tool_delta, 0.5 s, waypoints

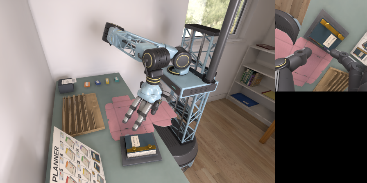R 69 484 540, -3 100 -4, -70 -5 -71, 45, tips 0 -36 175, 30 125 157, 0 33 178, -30 125 157. Base. Camera 717, 2 55 84, 100 -3 0

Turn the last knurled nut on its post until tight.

done
